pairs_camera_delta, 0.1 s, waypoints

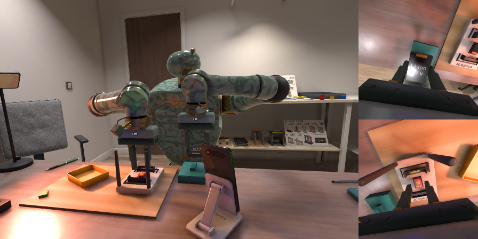R -117 141 593, 4 98 19, -98 0 19, 33. L 58 99 629, 3 98 18, -98 0 19, 49. Base. Camera 301, -4 -98 -17

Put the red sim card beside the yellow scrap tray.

R: position x=+2 y=+19 z=+5 rotation rx=+0.0 ry=-0.1 rz=+0.4 | L: position x=+1 y=+0 z=+0 rotation rx=+0.2 ry=+0.0 rz=-0.5 grip=-14 | base forward=+0 left=+1 turn_left=+0.0
